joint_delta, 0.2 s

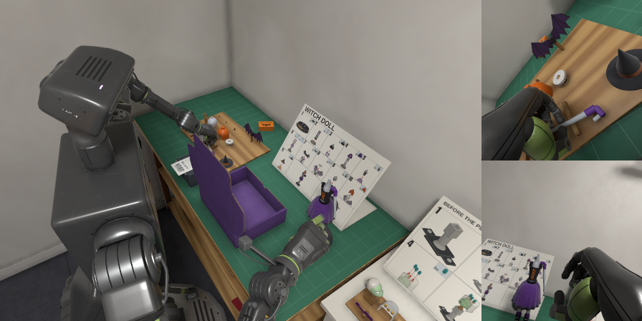R joints 5 58 -19 133 17 -24 63, 462 -159 277, 53 57 -62, 73 6 68, 11, tips 18 28 107, 18 65 108, 7 44 74, -10 40 66, -22 39 60. L joints 75 88 -119 96 27 -27 69, 365 561 19, -6 16 -98, -97 -25 2, 0, tips 18 -35 106, 19 -54 107, 6 -43 71, -10 -40 63, -21 -39 57. Torso joints 459. Base. Camera 142 -552 954, 24 70 -68, 94 -33 -1

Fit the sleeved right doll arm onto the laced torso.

R500500500500500500500499t500500500i500500500m500499499r500500500l500500500 L506510507509519493475500t501497499i500504499m500500498r500500497l501500498 B500500500
